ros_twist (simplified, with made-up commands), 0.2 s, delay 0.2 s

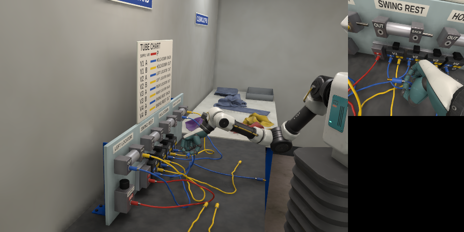R 510 -354 971, 14 45 -88, 85 -51 -12, 0, tips 17 36 106, 19 51 108, 6 45 63, -10 43 56, -22 42 51. Base. Camera 678 932 1510, -7 -96 -26, -100 6 3

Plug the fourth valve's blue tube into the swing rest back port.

twist: {linear: {x: 0.035, y: -0.022, z: 0.048}, angular: {x: 0.08, y: -0.04, z: -0.93}}
gripper: {position: 0.000}
thumb: {thumb_x: 0.000, thumb_y: 0.000, thumb_z: 0.000}
index: {index_x: 0.000, index_y: 0.000, index_z: 0.000}
middle: {middle_x: 0.000, middle_y: 0.000, middle_z: 0.000}
ring: {ring_x: 0.000, ring_y: 0.000, ring_z: 0.000}
little: {little_x: 0.000, little_y: 0.000, little_z: 0.000}
cmd_vel: {linear: {x: 0.000, y: 0.000}, angular: {z: 0.00}}
